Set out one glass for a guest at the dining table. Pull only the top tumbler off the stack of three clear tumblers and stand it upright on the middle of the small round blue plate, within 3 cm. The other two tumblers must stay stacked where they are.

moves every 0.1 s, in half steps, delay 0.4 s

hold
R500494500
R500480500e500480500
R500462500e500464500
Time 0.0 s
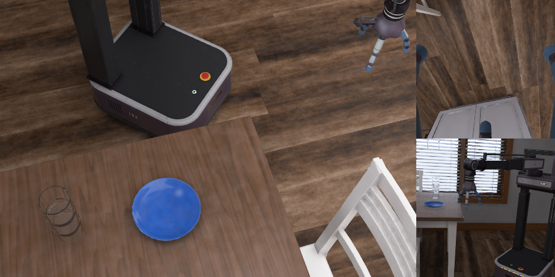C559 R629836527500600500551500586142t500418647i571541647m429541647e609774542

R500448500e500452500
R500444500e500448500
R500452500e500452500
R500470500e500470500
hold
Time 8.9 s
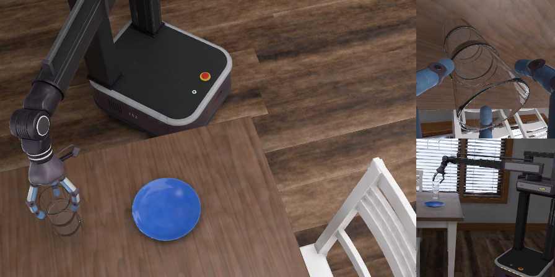C559 R402841404511591459522458412080t500451647i540523647m459524647e402785454

Rt500529492i466480485m538479486
Rt500536488i458476478m543475480
Ri459477479
Rm541476481
Rt500534489
Ri460476479
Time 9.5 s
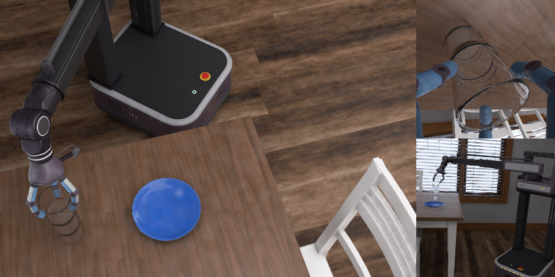C559 R402841404510591460522458412072t500455646i536521646m461523646e403785453

hold
hold
R500498500
R500502500
hold
R500502500
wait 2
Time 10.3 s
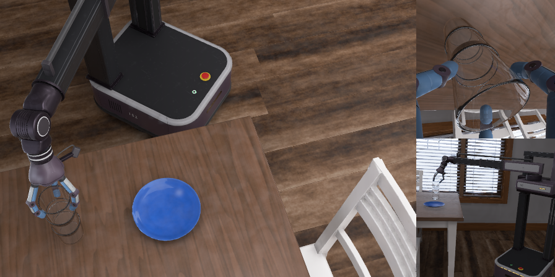C559 R402841404510591460522459412072t500456646i536521646m461523646e403785453

R495500496502500489500
R489502495506500481500
R484502495511500475500
R484502495513500473500
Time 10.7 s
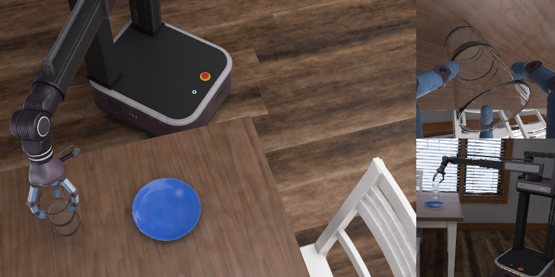C559 R402841404510591460522458412072t500456646i536522646m461524646e403785453

R489500495510500480500m537473482
R498500497504500492500
R513502501492500513500i456478478m534472484
R524502505484498532500
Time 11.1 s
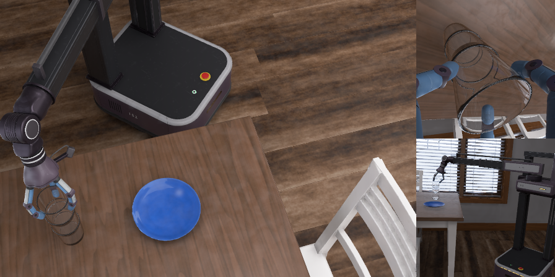C559 R400841404521591465517461410071t500456646i538521647m464525645e394785449

R530504508485498548500
R526502506493498552500m537473483
R518500501498500538500t500532490i462474480m541474481
R505500496499500516500i467473483m544476480
